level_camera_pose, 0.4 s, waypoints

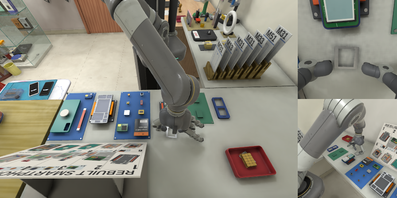R 83 556 238, 4 100 1, 99 -4 -13, 47, tips 0 -36 158, 30 123 159, 0 34 160, -30 116 164. Base. Camera 586, -3 80 60, 100 4 0
R521639309504600501599496487047t500500500i500500500m500500500r500500500 B500500500

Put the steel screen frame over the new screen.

R521640309503600500599496488048i500502498m500501499r500507494
